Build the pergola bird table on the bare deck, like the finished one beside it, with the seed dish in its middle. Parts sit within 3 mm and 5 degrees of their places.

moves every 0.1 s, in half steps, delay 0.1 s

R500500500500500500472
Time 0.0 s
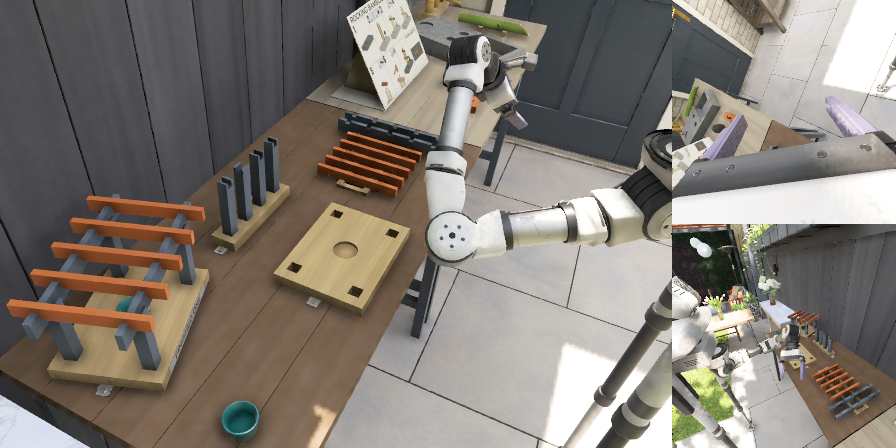C541 R605640519565564541517541410110e557660425

R494502495500498500500
R486504483499494498500
R473506468499486496500
R457510452498476494500
R447512442497468492500
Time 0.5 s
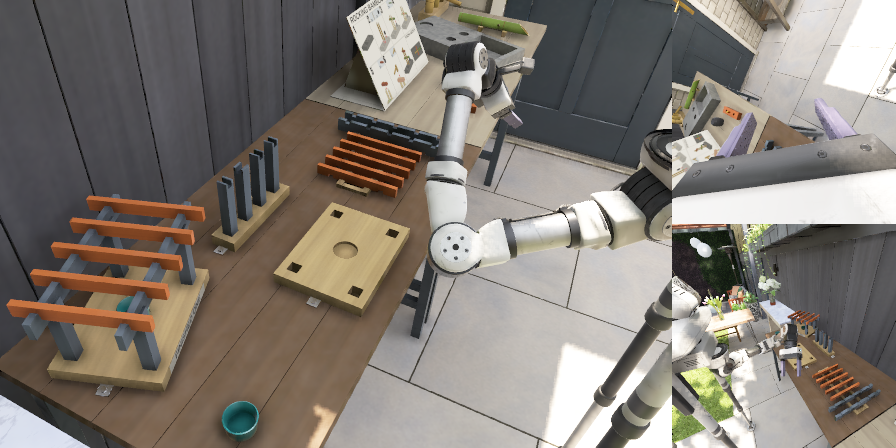C541 R599641512562562547527540412082e558664416

R443512440496466491500
R444512441496464491500
R446514443496462491500
R448514446496462491500
R450512449496464491500
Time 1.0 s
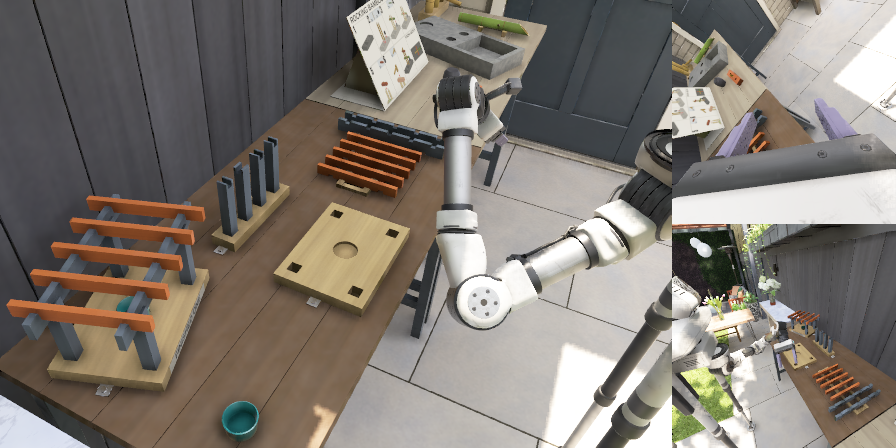C541 R585645497548559564558533426082e568672395

R453512450496464491500
R453512450496462491500
R451512451496462491500
R451510451496462491500
R451510451496462491500
